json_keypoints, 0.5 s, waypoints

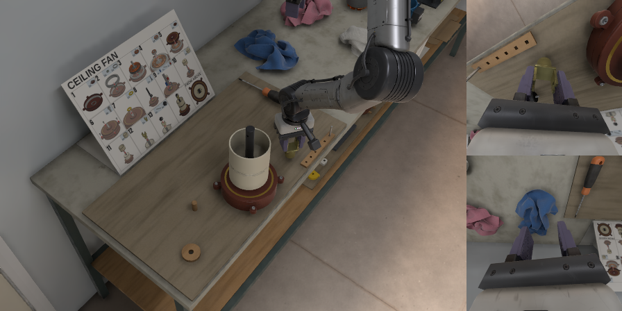R 60 -56 247, 0 0 -100, 67 74 0, 45. L 199 308 76, 0 1 -100, 100 -3 0, 36. Base. Camera 615 1105 1105, -19 -60 -78, -96 30 0
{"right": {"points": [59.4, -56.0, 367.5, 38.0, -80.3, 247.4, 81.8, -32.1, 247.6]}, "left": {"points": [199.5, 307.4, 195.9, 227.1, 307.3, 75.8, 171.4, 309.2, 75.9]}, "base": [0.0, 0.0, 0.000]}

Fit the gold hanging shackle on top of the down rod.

{"right": {"points": [59.8, -55.8, 367.8, 38.5, -80.0, 247.7, 82.3, -31.8, 247.9]}, "left": {"points": [264.5, 338.3, 369.2, 273.8, 342.5, 249.2, 254.8, 335.9, 249.2]}, "base": [0.1, 0.0, 0.000]}
